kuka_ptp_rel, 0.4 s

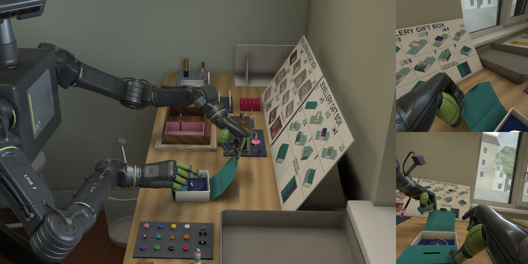R joints 51 34 -88 120 -30 -73 120, 495 -15 79, 64 45 -62, 76 -25 60, 54, tips 15 -1 122, 15 92 126, 6 43 74, -9 40 66, -21 39 60. L joints 53 30 -44 80 60 -54 28, 628 103 79, 3 -48 -88, -97 19 -14, 0, tips 21 -44 80, 17 -48 125, 6 -44 74, -10 -41 66, -22 -39 60. Torso joints 343. Base. Camera 656 -1288 900, -9 88 -46, 99 10 0

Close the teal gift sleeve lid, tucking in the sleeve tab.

R: GRIP(62.2)
R: SET_thumb({thumb_x -1.0, thumb_y -1.5, thumb_z 0.3})
L: PTP_REL {A1 -4.23, A2 4.64, A3 1.14, A4 14.91, A5 -7.53, A6 -0.83, A7 9.14}
